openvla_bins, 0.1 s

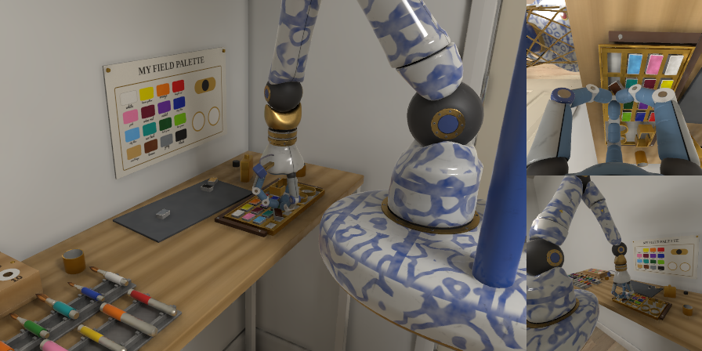R 38 68 1012, -1 92 39, -49 -34 80, 7, tips 0 -12 132, 10 6 133, -9 5 133. Base. Camera 474, 1 -93 -37

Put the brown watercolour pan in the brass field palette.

127 128 129 132 113 123 41 128 128 128 128 128 128 128 128 128 128 128 128
